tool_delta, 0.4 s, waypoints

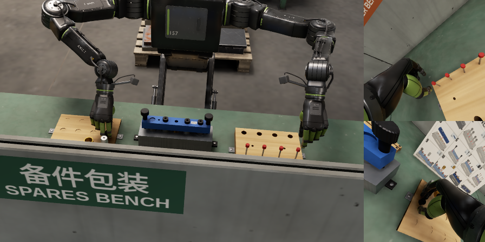R -224 1042 1064, -1 100 0, -7 0 -100, 27, tips 15 26 124, 24 68 125, 6 68 126, -10 40 66, -21 39 59. L 427 924 929, 0 100 -1, 8 1 100, 20, tips 15 -22 125, 15 -72 125, 6 -43 75, -10 -40 66, -22 -39 60. Base. Camera 1869, 3 68 73, 100 -4 0

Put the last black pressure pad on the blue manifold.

R500500500500500500490t500505500i500495500m500494500r500500500l500500500 L500500500500500500501t500500500i499499500m500500500r500500499l501500500
